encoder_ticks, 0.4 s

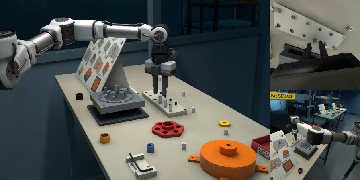R joints -53 99 94 86 -99 -87 -67, 804 98 67, 0 0 -100, 57 -82 0, 26. Torso joints 621. Base. Camera 266 -966 490, 36 87 -33, 92 -39 -3
1447,3174,3116,3028,920,1059,1283,26,621,0,0,2048

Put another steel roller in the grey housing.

1446,3157,3128,3034,940,1073,1278,7,621,0,0,2048
